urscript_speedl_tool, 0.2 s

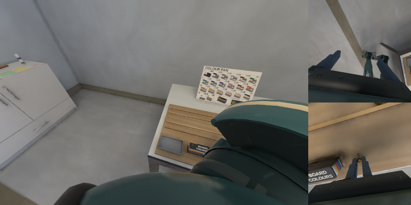R 360 570 217, 0 100 0, 95 0 -32, 15. L -493 213 33, 0 100 0, 82 0 57, 110. Base. Head -35 41. Camera 612, 0 66 75, 100 0 0

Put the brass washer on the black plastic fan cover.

speedl(in_tool([0.003, -0.012, -0.115, 0.00, 0.01, -0.51]), a=5) # right
rq_move(226) # right
speedl(in_tool([0.000, 0.000, 0.000, 0.00, 0.00, 0.00]), a=5) # left
rq_move(0) # left
set_base([0.000, 0.000, 0.00])
set_head([0.00, 0.00])
